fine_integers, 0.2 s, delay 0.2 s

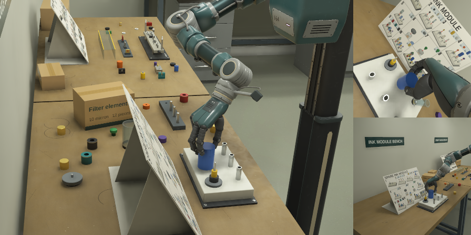R 399 206 101, 0 0 -100, 93 37 -1, 38, tips 16 21 124, 24 74 125, 6 75 125, -10 43 56, -22 41 51. Base. Camera 892 1407 803, -28 -86 -43, -95 29 5
39922,20644,10111,-17620,-25977,70,3841,1578,2067,12411,2420,7363,12530,589,7454,12534,-1015,4258,5594,-2172,4104,5095,0,0,0

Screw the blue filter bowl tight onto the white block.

39965,20693,9939,-27868,-14561,24,2375,1612,2885,12311,2374,6960,12463,572,7010,12463,-1015,4357,5559,-2137,4126,5069,0,-4,-3
